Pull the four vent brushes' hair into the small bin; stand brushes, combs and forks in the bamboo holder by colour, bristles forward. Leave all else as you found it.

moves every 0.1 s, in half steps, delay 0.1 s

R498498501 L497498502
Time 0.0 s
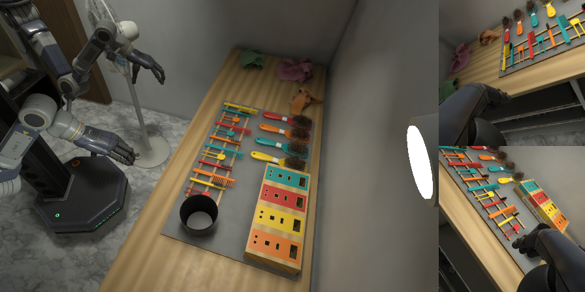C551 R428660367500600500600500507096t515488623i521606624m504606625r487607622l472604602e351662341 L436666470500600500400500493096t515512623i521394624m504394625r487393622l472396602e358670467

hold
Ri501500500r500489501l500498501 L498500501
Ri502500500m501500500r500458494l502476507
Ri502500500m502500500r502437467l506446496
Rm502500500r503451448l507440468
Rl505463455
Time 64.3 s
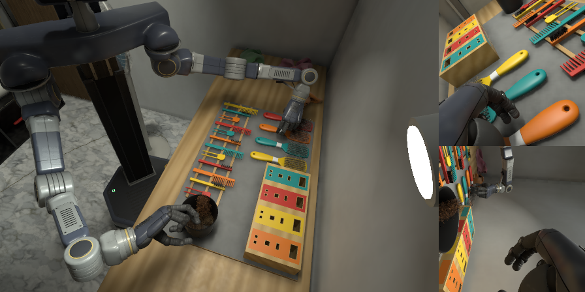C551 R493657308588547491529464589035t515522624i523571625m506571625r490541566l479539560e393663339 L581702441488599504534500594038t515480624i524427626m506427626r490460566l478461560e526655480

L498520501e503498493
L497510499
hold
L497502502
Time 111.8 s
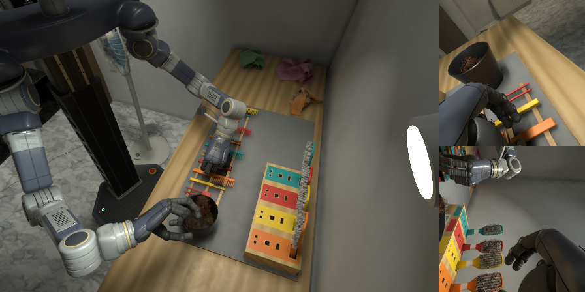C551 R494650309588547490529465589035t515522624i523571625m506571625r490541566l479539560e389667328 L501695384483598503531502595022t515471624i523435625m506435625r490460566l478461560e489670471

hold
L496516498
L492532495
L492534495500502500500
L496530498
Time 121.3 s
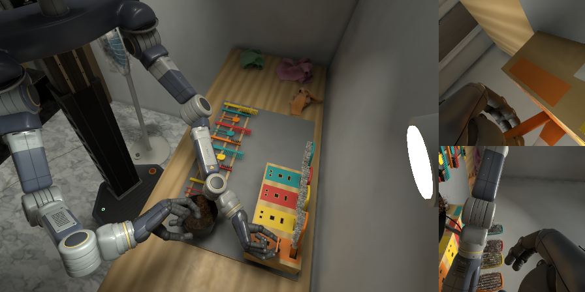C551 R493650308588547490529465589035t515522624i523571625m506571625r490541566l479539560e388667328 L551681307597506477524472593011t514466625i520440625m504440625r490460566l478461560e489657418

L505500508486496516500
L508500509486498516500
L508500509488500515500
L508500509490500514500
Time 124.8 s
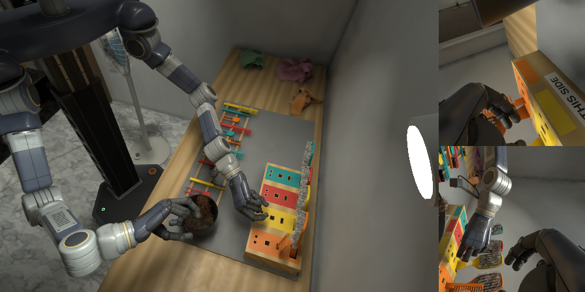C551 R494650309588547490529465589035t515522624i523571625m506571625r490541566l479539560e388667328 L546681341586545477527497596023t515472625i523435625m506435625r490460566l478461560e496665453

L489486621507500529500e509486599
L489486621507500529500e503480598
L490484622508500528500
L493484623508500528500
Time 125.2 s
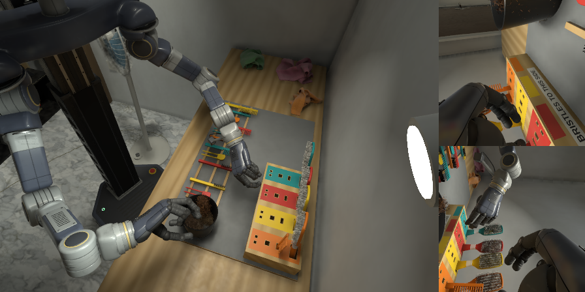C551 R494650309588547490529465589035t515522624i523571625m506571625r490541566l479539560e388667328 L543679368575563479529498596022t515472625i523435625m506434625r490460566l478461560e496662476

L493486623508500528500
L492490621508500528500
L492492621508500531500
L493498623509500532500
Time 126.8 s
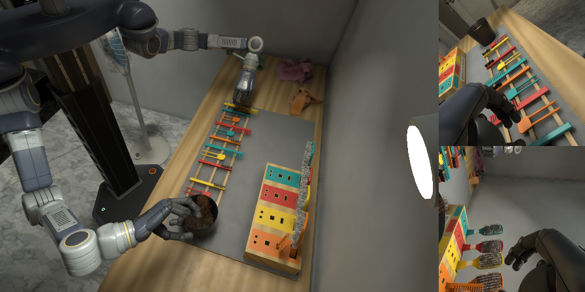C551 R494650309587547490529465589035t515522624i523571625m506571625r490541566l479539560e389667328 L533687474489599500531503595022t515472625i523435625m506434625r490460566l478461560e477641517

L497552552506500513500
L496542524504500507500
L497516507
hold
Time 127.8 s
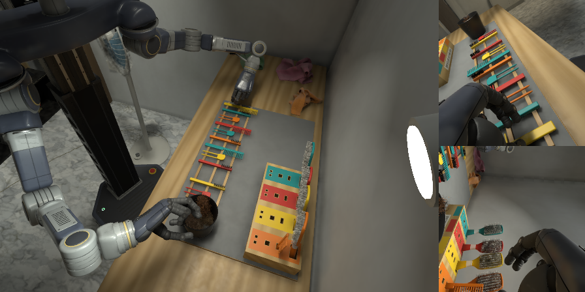C551 R494650309587547490529465589035t515522624i523571625m506571625r490541566l479539560e389667328 L532695481483598503531503595022t515472625i523435625m506434625r490460566l478461560e478642515

hold
hold
L496516500
L497532502
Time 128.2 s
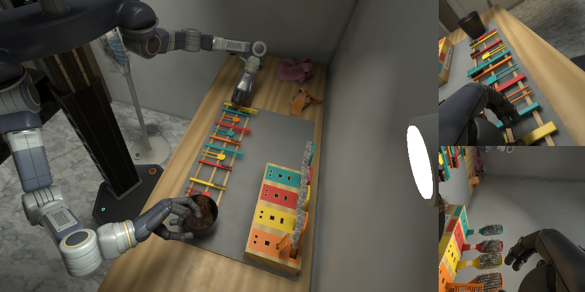C551 R494650309587547490529465589035t515522624i523571625m506571625r490541566l479539560e389667328 L532696481483598503531503595022t515472625i523435625m506434625r490460566l478461560e478643515

L498534501
L498528501
L496526500
L496522500
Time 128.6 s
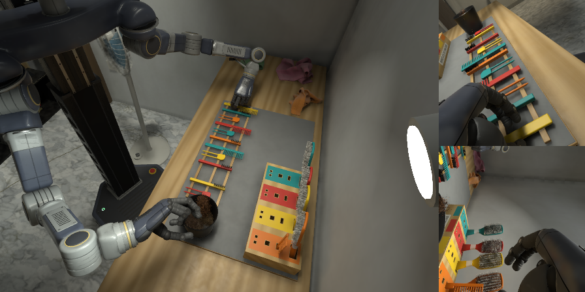C551 R494650309587547490529465589035t515522624i523571625m506571625r490541566l479539560e389667328 L532704481482598503531503595022t515472625i523435625m506434625r490460566l478461560e478646513

L497510499
hold
hold
hold
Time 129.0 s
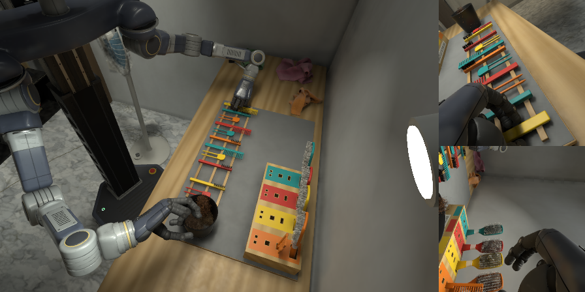C551 R494650309587547490529465589035t515522624i523571625m506571625r490541566l479539560e389667328 L532705481482598503531503595022t515472625i523435625m506434625r490460566l478461560e478647513

hold
hold
Lt501492500i498505500m498506500
hold
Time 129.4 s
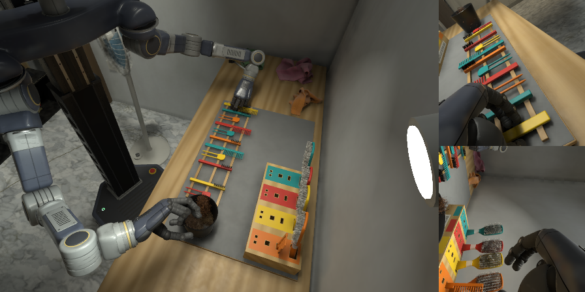C551 R494650309587547490529465589035t515522624i523571625m506571625r490541566l479539560e389667328 L532705481483598503531503595019t515470625i523436626m506436625r490460566l478461560e478647513

hold
Lt500494499i499504499m499503500
Lt500491498i499505499m499504500
L498500501t500489497i499507499m499505500
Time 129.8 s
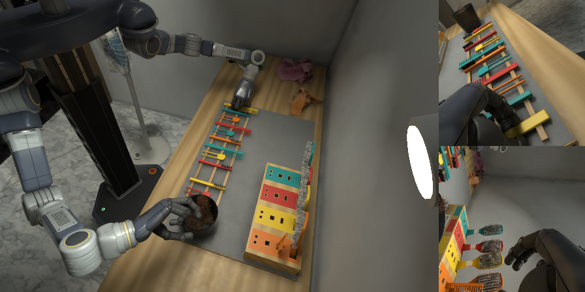C551 R494650309587547490529465589035t515522624i523571625m506571625r490541566l479539560e389667328 L532705481483598503531503595013t516466625i521439626m503439626r490460566l478461560e478647513

Lt500486495i499508498m500506498
Lt500484494i500510497m501507497
Lt501483494i500511496m502507496
hold
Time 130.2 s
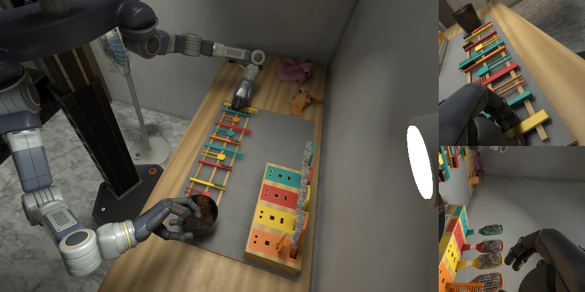C551 R494650309587547490529465589035t515522624i523571625m506571625r490541566l479539560e389667328 L532705481483598503531503595011t515466625i521440626m504440626r490460566l478461560e478647513

hold
hold
hold
hold
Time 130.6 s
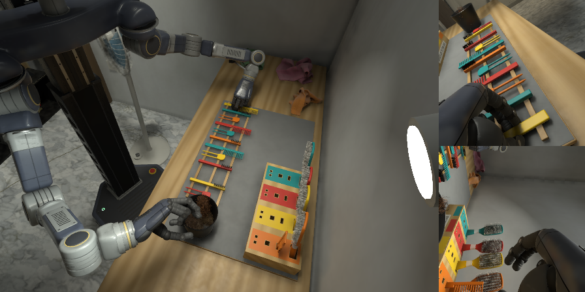C551 R494650309587547490529465589035t515522624i523571625m506571625r490541566l479539560e389667328 L532705481483598503531503595011t515466625i521440626m505440625r490460566l478461560e478647513

hold
L496474500499502491500e485490514
L494450494497504481500e470486527
L498442471495504470500
L503444441494504464500
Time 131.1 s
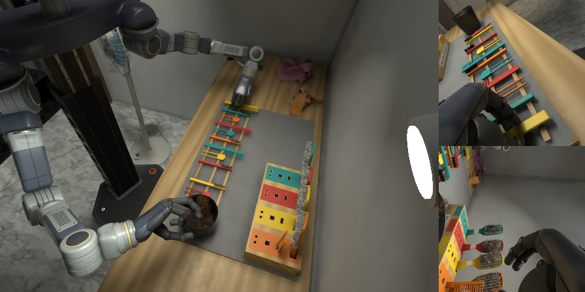C551 R494650309587547490529465589035t515522624i523571625m506571625r490541566l479539560e389667328 L532699480493600502532501595011t515466625i521440626m505440626r490460566l478461560e472645517

L509454414492506462500
L513464394491506460500e490520492
L513468387491506460500
L513468390493506459500
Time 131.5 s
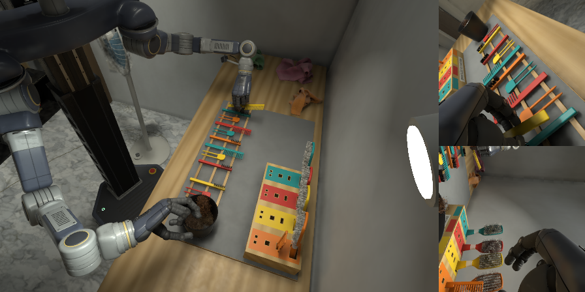C551 R494650309587547490529465589035t515522624i523571625m506571625r490541566l479539560e389667328 L536689460522597496536495593011t515466625i521440626m505440626r490460566l478461560e469650516

L513468387492506458500
L513468387490506459500e518520477
L514470389491506460500
L514472389491506460500
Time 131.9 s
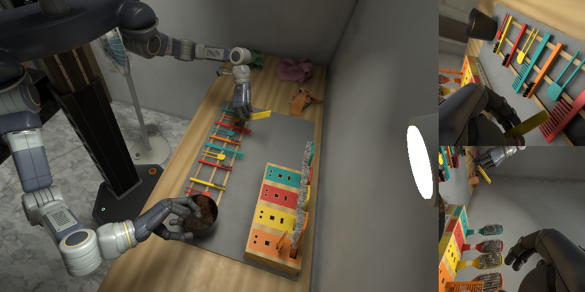C551 R494650309587547490529465589035t515522624i523571625m506571625r490541566l479539560e389667328 L541682434551585489538489592011t515466625i521440626m505440626r490460566l478461560e474654510

L513472387493506459500
L513476387493506459500
L515482386492506462500
L517488385492506465500
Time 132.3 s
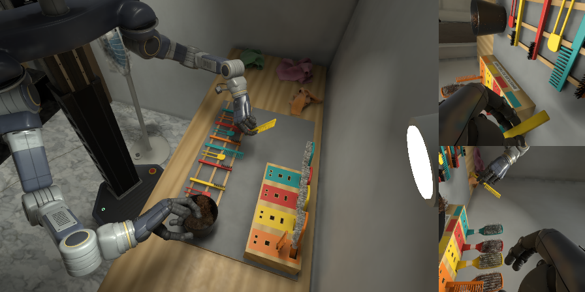C551 R494650309587547490529465589035t515522624i523571625m506571625r490541566l479539560e389667328 L545675408573566482537483591011t515466625i521440626m505440626r490460566l478461560e482659500

L516494383494504468500
L516498383495504470500
L516502383495504470500
L517504385495504470500
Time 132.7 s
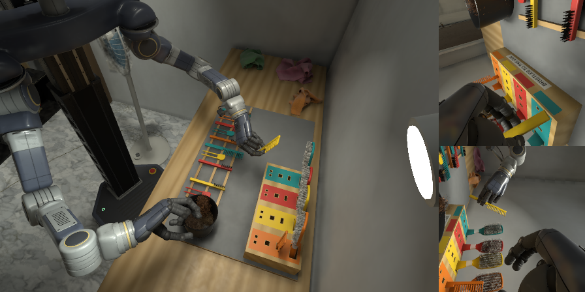C551 R494650309587547490529465589035t515522624i523571625m506571625r490541566l479539560e389667328 L550673382586546477536478591011t515466625i521440626m505440626r490460566l478461560e491663483

L516504383495504470500
L516504383495504470500
L516506383495504470500
L519506386495504470500
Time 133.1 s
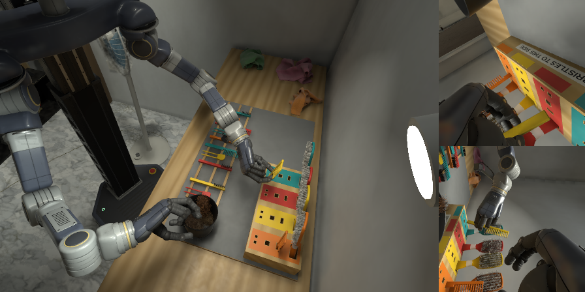C551 R494650309587547490529465589035t515522624i523571625m506571625r490541566l479539560e388667328 L554673355593525473533474591011t515466625i521440626m505440626r490460566l478461560e495666462

L520508390495504470500
L519512400494504473500
L520528435497502481500
L519538474500502488500
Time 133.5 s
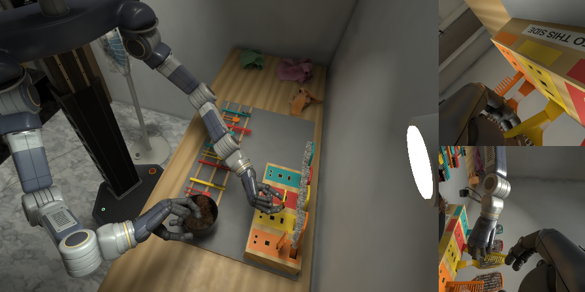C551 R494650308587547490529465589035t515522624i523571625m506571625r490541566l479539560e388667328 L558674331595504469530471591011t515466625i521440626m505440626r490460566l478461560e492667442

L512528497
hold
L502502503
hold
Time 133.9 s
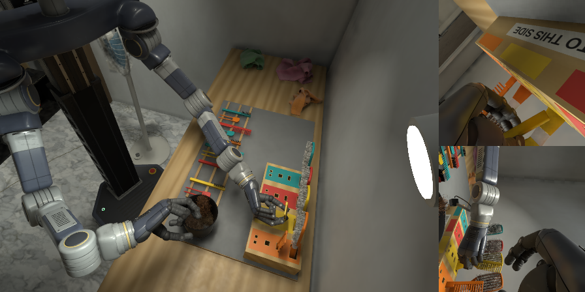C551 R494650309588547490529465589035t515522624i523571625m506571625r490541566l479539560e388667328 L561678330595501469530470591011t515466625i521440626m505440626r490460566l478461560e490668440

hold
L496502500
L494504499
L492504498499500503500
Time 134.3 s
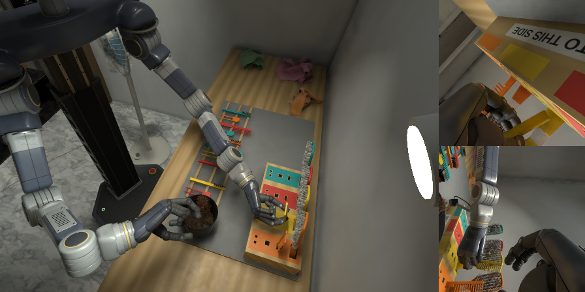C551 R494650309588547490529465589035t515522624i523571625m506571625r490541566l479539560e388667328 L560679329595501469530470591011t515466625i521440626m505440626r490460566l478461560e490669440

L491504496
L491504496
L492506498
L490506499
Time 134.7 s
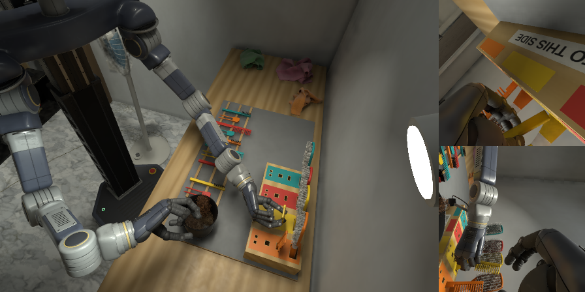C551 R494650309588547490529465589035t515522624i523571625m506571625r490541566l479539560e388667328 L559680328595502469530471591011t515466625i521440626m505440626r490460566l478461560e488669439

L493504500497500502500
L500502504490498511500
L507500507486498516500
L508500509486498516500
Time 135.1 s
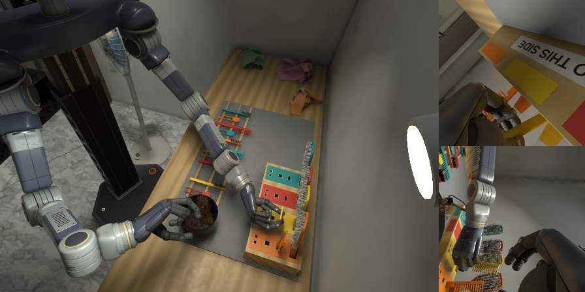C551 R494650309588547490529465589035t515522624i523571625m506571625r490541566l479539560e388667328 L558682328595506469531477592011t515466625i521440626m505440626r490460566l478461560e487670439

L507500507488498515500
L507500507490498514500
L507502507490500511500
L507504507490500511500
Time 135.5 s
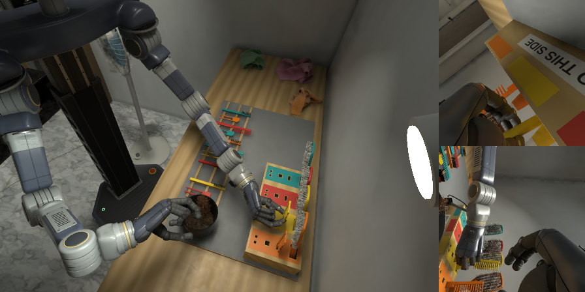C551 R494650309588547490529465589035t515522624i523571625m506571625r490541566l479539560e388667328 L560682330594513470532488594011t515466625i521440626m505440626r490460566l478461560e488670440

L507504507490500511500
L504504507492500510500
L500506504
L499510503
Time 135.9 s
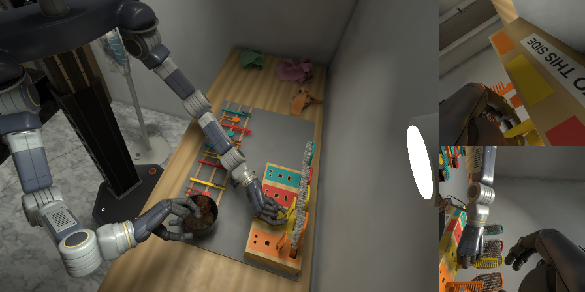C551 R494650309588547490529465589035t515522624i523571625m506571625r490541566l479539560e388667328 L562684331593519469532497595011t515466625i521440626m505440626r490460566l478461560e489670441

L498512501
L498510501
L499508503
L499508503
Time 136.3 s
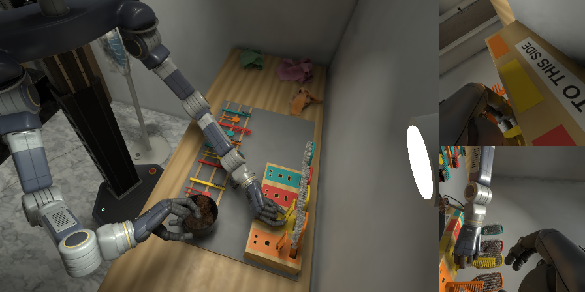C551 R494650309588547490529465589035t515522624i523571625m506571625r490541566l479539560e388667328 L562687331593519469532497595011t515466625i521440626m505440626r490460566l478461560e487670440

L498510501
L498508501
L497504502
hold
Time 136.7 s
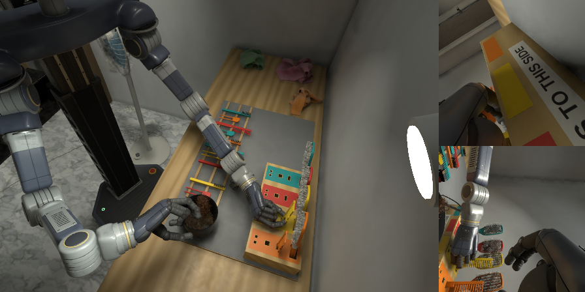C551 R494650309588547490529465589035t515522624i523571625m506571625r490541566l479539560e388667328 L562689330593519469532497595011t515466625i521440626m505440626r490460566l478461560e486671439

L499498503
hold
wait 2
L499498503
hold
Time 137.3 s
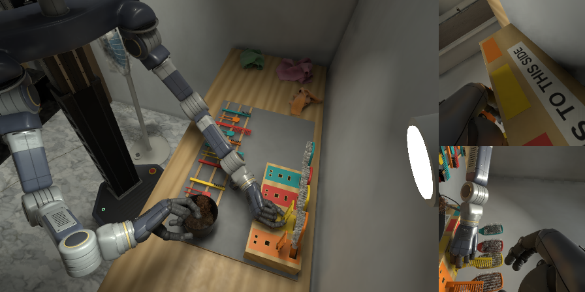C551 R494650309588547490529465589035t515522624i523571625m506571625r490541566l479539560e388667328 L562689331593519469532497595011t515466625i521440626m505440626r490460566l478461560e486671439

hold
L498500504t499497500i500501500m499500500
L496502505t499499500
L487496506t500500499i500500499m501500500
